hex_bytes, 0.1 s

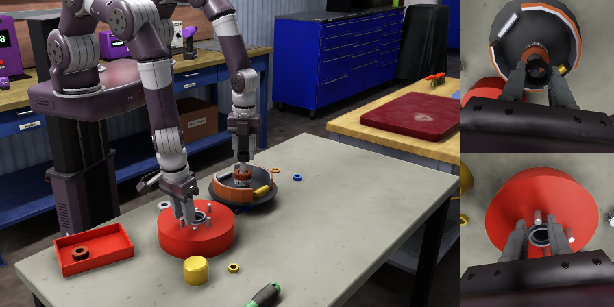R -121 584 953, 10 99 12, -72 -1 69, 32. L 38 517 1194, 0 100 0, 99 0 -14, 37. Base. Camera 668, 0 40 92, 100 1 0

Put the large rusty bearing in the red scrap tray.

7BD8127817EF806800A7E85982377A7F87FD801B5F800800800
